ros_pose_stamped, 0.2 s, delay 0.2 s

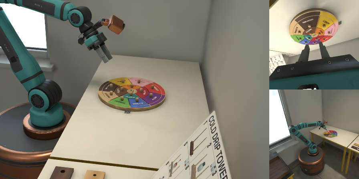R 413 46 156, 61 8 -79, -12 99 0, 34. Base. Camera 1132 -1115 687, -39 80 -45, 88 46 6
pose: {position: {x: 0.4132, y: 0.0458, z: 0.1558}, orientation: {x: -0.058, y: 0.943, z: 0.020, w: 0.326}}
gripper: {position: 0.0336}
base: {forward: 0.0000, left: 0.0000, turn_left: 0.000}

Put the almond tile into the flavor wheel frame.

finished: true
